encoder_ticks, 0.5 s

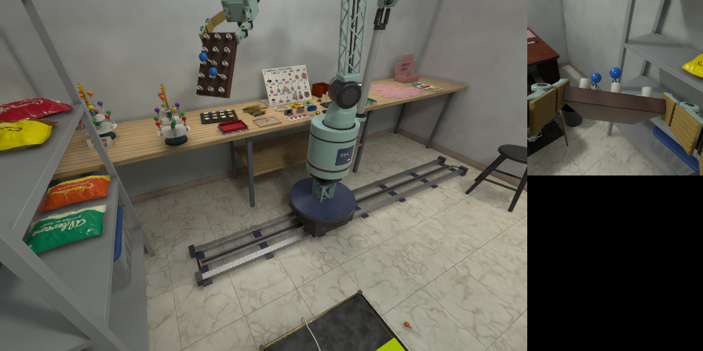R joints 107 2 118 78 53 72, 93 -692 1345, 62 -65 -44, -72 -69 -1, 131. Torso joints 9. Base. Camera 1023 -957 1419, -74 34 -59, 42 91 -2
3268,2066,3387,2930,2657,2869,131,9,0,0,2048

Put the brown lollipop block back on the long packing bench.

3376,2081,3363,2946,2648,2875,115,10,0,0,2048
